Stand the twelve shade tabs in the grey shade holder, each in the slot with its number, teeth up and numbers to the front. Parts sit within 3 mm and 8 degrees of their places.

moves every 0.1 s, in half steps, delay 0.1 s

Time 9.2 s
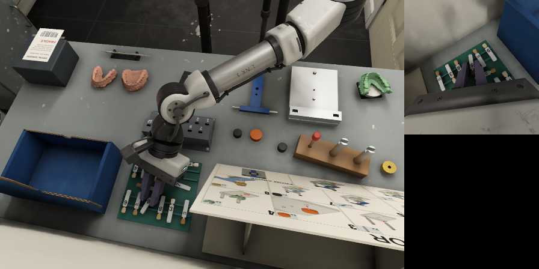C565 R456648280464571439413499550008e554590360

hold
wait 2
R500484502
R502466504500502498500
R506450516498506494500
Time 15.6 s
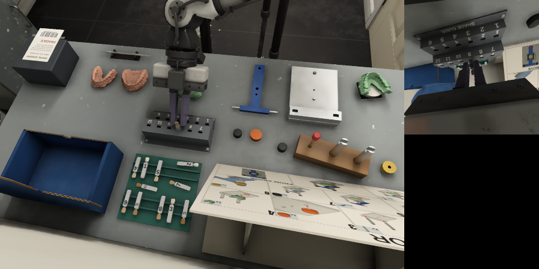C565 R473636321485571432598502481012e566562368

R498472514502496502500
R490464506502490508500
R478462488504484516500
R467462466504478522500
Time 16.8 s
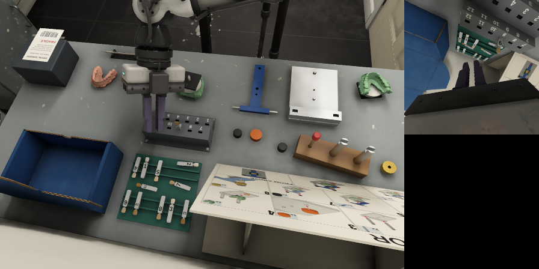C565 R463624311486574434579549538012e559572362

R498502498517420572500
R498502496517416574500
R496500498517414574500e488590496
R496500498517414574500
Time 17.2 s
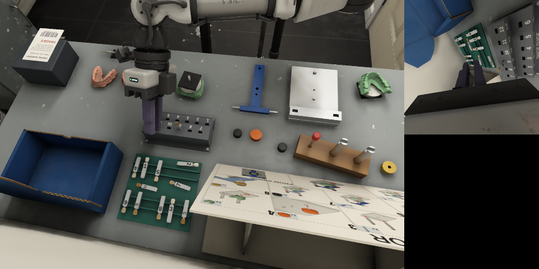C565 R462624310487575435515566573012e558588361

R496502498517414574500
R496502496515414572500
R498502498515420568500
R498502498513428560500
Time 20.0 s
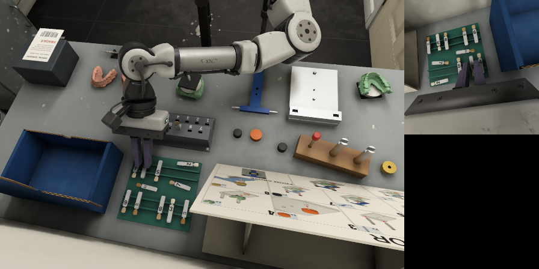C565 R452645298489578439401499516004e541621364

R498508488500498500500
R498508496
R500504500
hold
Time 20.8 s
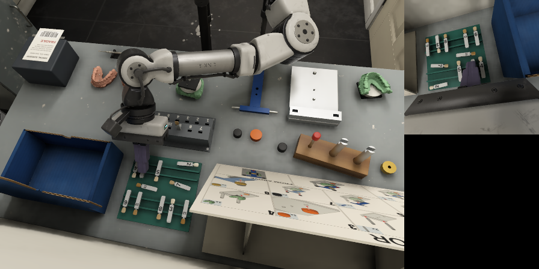C565 R452646296490578438401499516000e540621364

R504498498
R504494500
R502490508
R502490516
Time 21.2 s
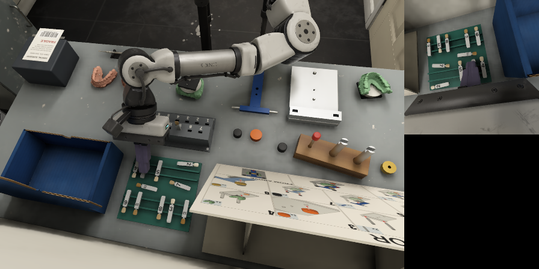C565 R453646297490578439401499516000e541621364

R502494520
R502500516
R500502510
R500500504
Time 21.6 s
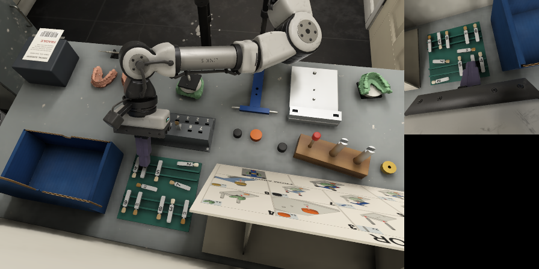C565 R453645300490578439401499516000e542622364

hold
hold
R500500500
hold
hold
R500500500500500500512
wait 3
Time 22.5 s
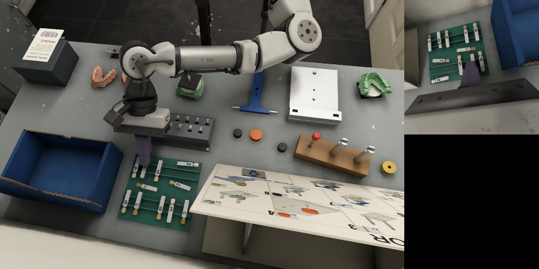C565 R453645300490578439401499516003e542622364

hold
hold
R500502500500502500500
R498504498500506500500
R496508496500508500500
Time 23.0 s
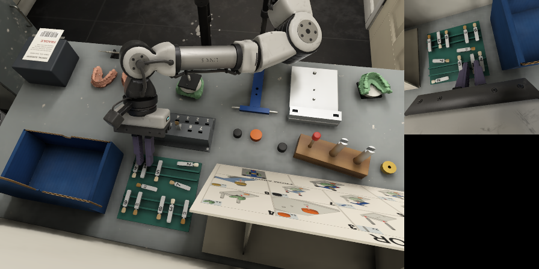C565 R453645300489578439401499517012e542622364

R496512496500506500500
R498512498
R500508500
R500504500
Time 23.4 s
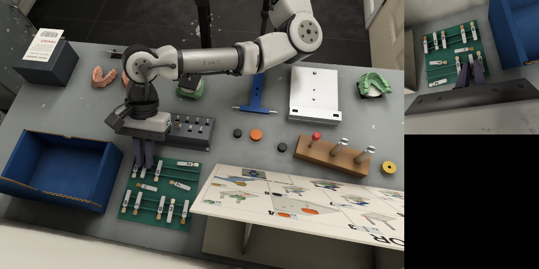C565 R453647300487578439402499520012e543623365

hold
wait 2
R500500500500500500488
hold
hold
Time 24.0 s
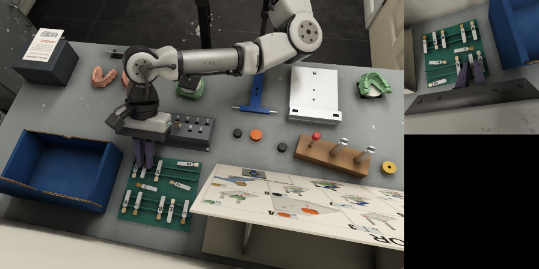C565 R453647300487578439402499520009e542623365

hold
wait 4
R500486500
R500472502500502500500
R502458504498506496500
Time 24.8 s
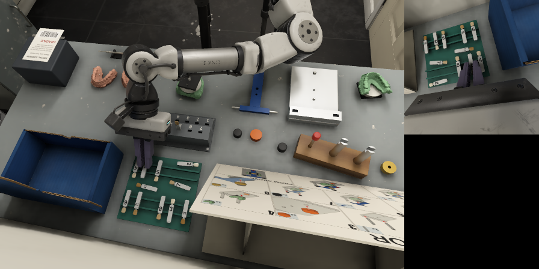C565 R453645300487578439402499520008e543622364

R508450506496512490500
R514440510494522482500
R522434516494528478500
R528430524494530474500
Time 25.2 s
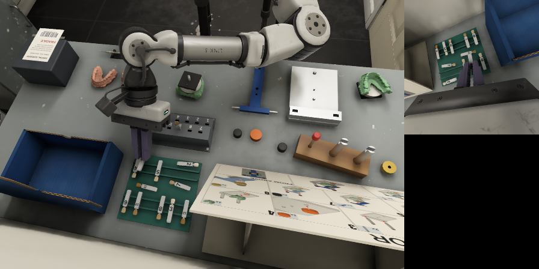C565 R455634302487577438406510533008e546614362

R534432527494530474500
R538442529494530474500
R540454527494532474500
R538468525492530474500
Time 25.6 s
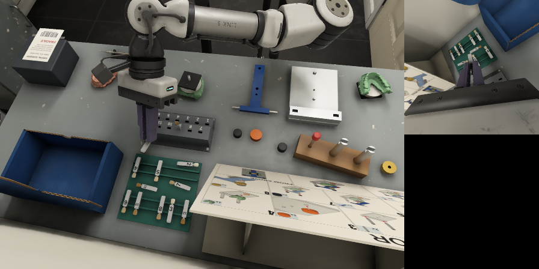C565 R463622307487576437419528551008e554604362

R532478524492530474500
R524490518492530474500
R516496512494532472500
R510500506489540464500
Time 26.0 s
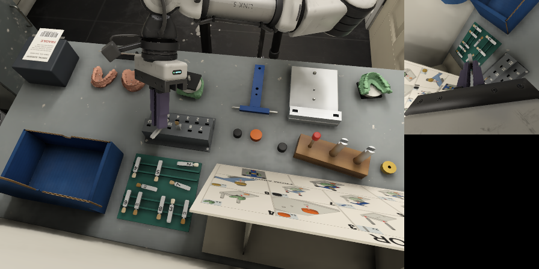C565 R468619311487575435438545564008e561598364

R504498504487552454500
R504498502483564440500
R504498500481574430500
R504498500479578426500
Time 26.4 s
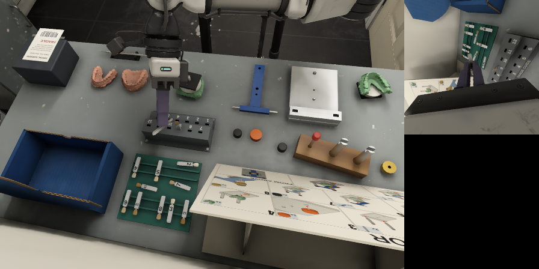C565 R469618311487572432490567573008e565586364

R504498500479578424500
R502498502479576422500
R502498502479574422500
R504498502481566430500
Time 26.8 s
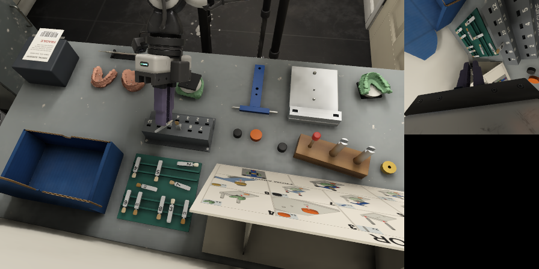C565 R469618312487568428560563549008e566569366

R506498502483558440500
R508498504487544452500e500458512
R512500508489532462500
R524510518492526468500
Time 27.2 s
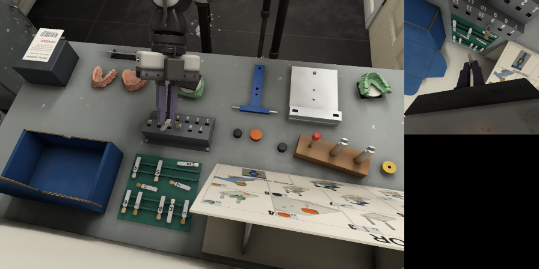C565 R471618313486566426590539519008e566560369

R536518527492526470500
R551532537494526470500
R557544541494526470500e546504529
R559556541492526468500e550528525
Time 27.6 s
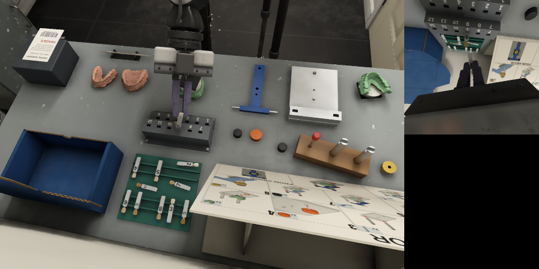C565 R480624319486565425598520499008e573556374

R553560539492524470500e542524521
R540556529494522474500e524512516
R528546520496516478500
R516534510498510486500
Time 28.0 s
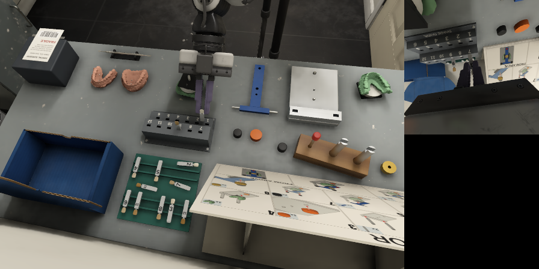C565 R488634326486563424599502483008e579560377

R508524506
R502514502
hold
hold
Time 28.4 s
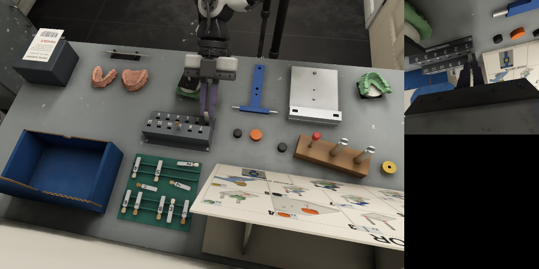C565 R489638326486563424598499482008e579561377

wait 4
R498502498
R498504498
R498506500
R500506500
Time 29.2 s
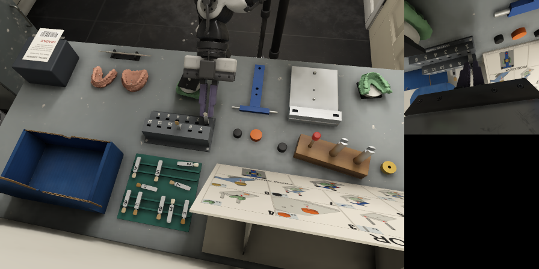C565 R489638326486563424598499482008e578562376

R500508500
R500510500
R500514500
R500514500
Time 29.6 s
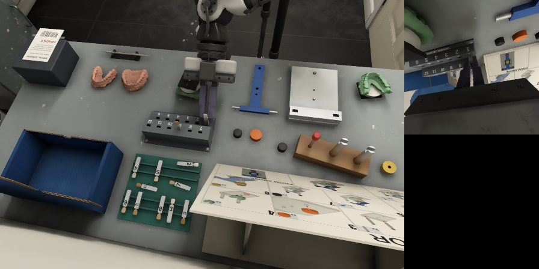C565 R489640326486563424598500482008e578563376

R500514500
R500512500
hold
hold
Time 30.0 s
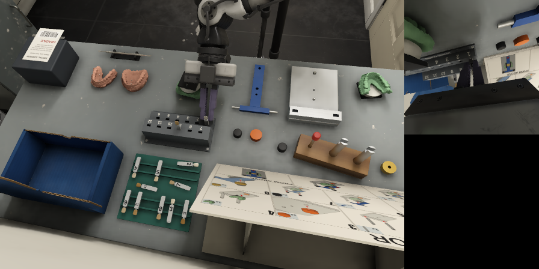C565 R489643326486563424598500482008e578565375

hold
R500500500500500500510
R500500500500500500507
hold
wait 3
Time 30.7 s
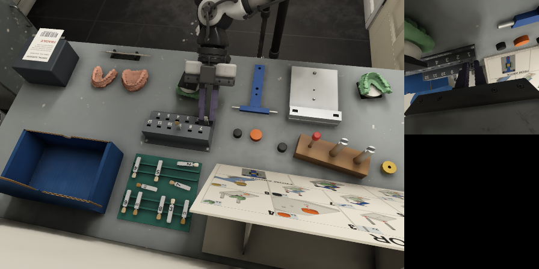C565 R489643326486563424598500482015e578565375

R502494504
R502486512
R504472512508500500500
R502460500522500498500e500450520
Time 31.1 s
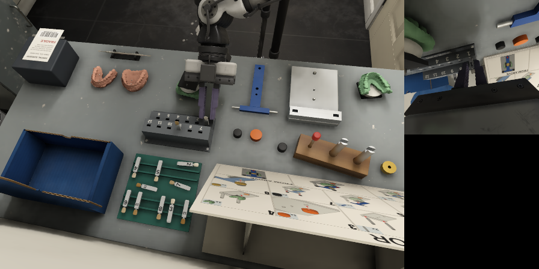C565 R489641328486563424598500482015e579563376

R496454482532500494500e502458516
R485458466538500493500e494492498
R475470456542500493500e478510478
R465482449544500495500e455508463
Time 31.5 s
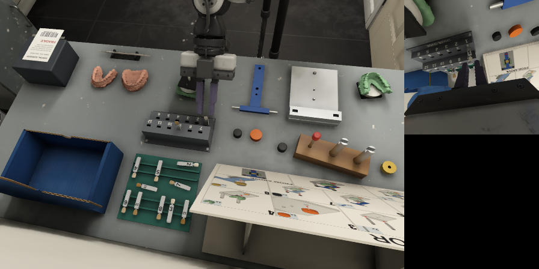C565 R488632323489579440598500482015e577558377

R453496445542500493500e435506451
R445508443540500493500
R439522445542500493500
R437530447542500493500
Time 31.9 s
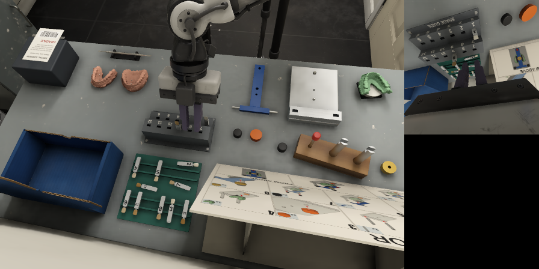C565 R479633312493593465598500481015e562562366

R437532447540500493500
R441534451540498493500
R447532455540498493500
R455528461538500493500
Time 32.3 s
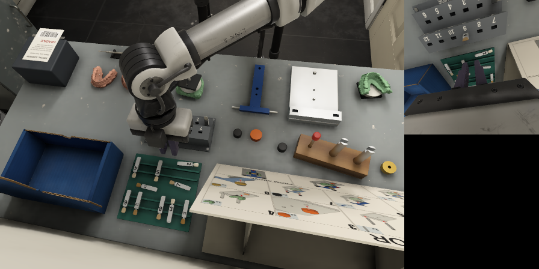C565 R466639302498600494598501482015e538571356

R468522468530500496500
R482520478520498496500
R492516486510498498500
R498510494
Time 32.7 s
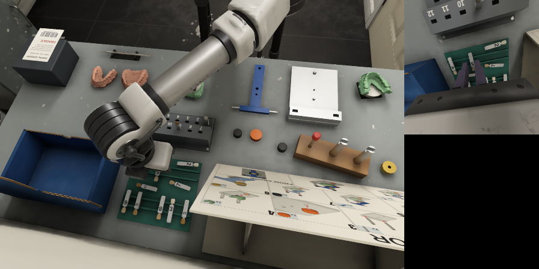C565 R460644297502599514598501482015e521578354

R500504498
hold
hold
hold
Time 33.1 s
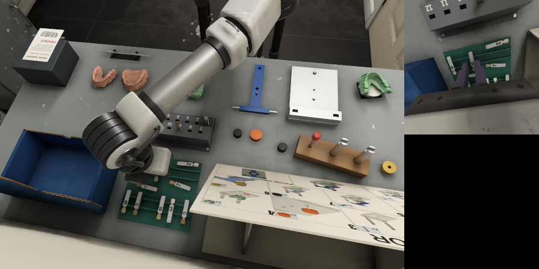C565 R460645297502599514598501482015e521578354

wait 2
R502506500
R504512500
R504518500
R502518500
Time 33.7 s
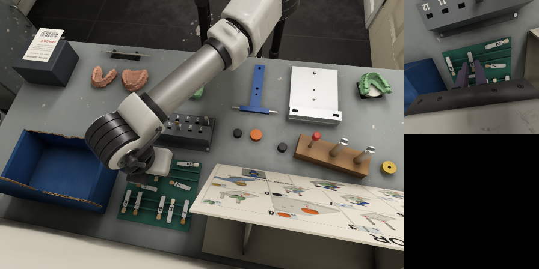C565 R461647297502599514598501482015e521579354

R500516500
R500512500
hold
hold
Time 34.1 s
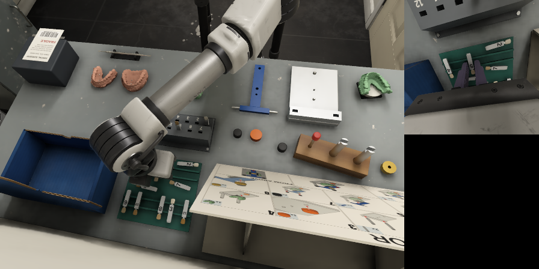C565 R461650297502599514598501482015e521580354

hold
R500500500500500500485
hold
hold
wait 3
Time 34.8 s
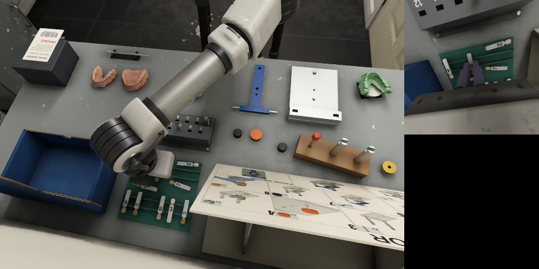C565 R461650297502599514598501482008e521580354

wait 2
R498488502
R498476506500502500500
R492458522500506500500
R487448542500510500500
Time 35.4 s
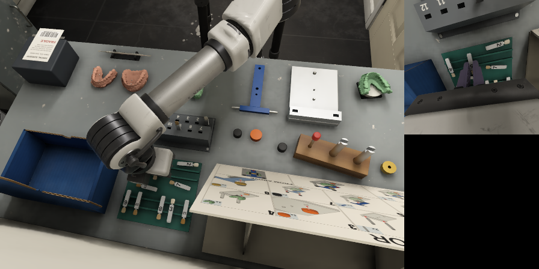C565 R460646298502599514598501481008e523578354

R479442564500514500500
R475446580500514500500
R469458592500512500500
R467474597502512500500
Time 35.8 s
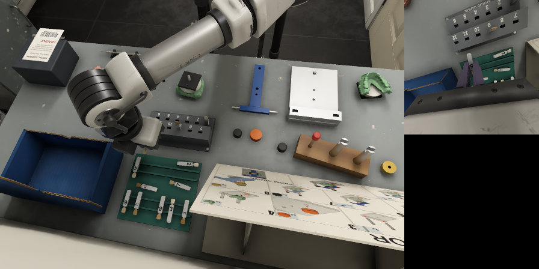C565 R456635313503599513596501472008e529570355

R466498601502512500500
R465518599502512500500
R467540593500512500500
R471556582502514500500
